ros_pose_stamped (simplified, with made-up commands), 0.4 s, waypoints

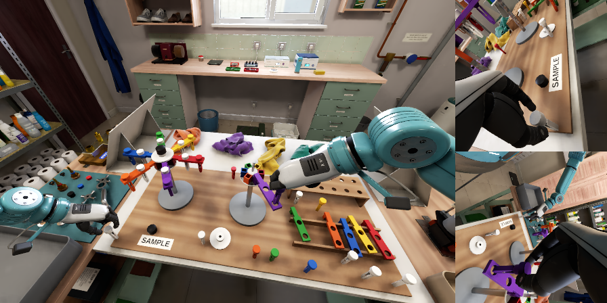R 391 -79 314, 40 15 -91, -28 96 4, 8, tips 16 30 124, 15 63 125, 7 44 65. L 325 436 83, 0 0 -100, -58 81 0, 18, tips 15 -24 124, 15 -70 125, 6 -44 74. Base. Head 8 41. Camera 133 12 631, 75 10 -65, 14 -99 0
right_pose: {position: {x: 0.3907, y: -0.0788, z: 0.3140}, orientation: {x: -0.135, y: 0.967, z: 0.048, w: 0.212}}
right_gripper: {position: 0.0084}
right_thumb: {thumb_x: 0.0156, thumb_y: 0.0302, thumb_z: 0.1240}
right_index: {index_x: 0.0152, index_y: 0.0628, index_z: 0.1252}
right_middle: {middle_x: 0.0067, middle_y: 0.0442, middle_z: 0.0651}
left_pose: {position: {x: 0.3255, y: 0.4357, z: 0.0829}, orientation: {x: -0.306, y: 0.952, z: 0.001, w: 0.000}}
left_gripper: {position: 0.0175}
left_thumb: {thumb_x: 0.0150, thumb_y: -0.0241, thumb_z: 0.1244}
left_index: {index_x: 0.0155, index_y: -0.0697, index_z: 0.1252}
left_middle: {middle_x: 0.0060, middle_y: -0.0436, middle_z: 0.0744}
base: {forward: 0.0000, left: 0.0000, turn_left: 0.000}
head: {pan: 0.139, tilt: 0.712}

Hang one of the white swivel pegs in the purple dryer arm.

right_pose: {position: {x: 0.3908, y: -0.0788, z: 0.2821}, orientation: {x: -0.139, y: 0.966, z: 0.049, w: 0.212}}
right_gripper: {position: 0.0000}
right_thumb: {thumb_x: 0.0154, thumb_y: 0.0363, thumb_z: 0.1223}
right_index: {index_x: 0.0160, index_y: 0.0576, index_z: 0.1240}
right_middle: {middle_x: 0.0066, middle_y: 0.0442, middle_z: 0.0650}
left_pose: {position: {x: 0.3257, y: 0.4354, z: 0.0821}, orientation: {x: -0.306, y: 0.952, z: 0.002, w: 0.001}}
left_gripper: {position: 0.0101}
left_thumb: {thumb_x: 0.0150, thumb_y: -0.0295, thumb_z: 0.1239}
left_index: {index_x: 0.0156, index_y: -0.0649, index_z: 0.1248}
left_middle: {middle_x: 0.0061, middle_y: -0.0436, middle_z: 0.0746}
base: {forward: -0.0001, left: -0.0001, turn_left: 0.000}
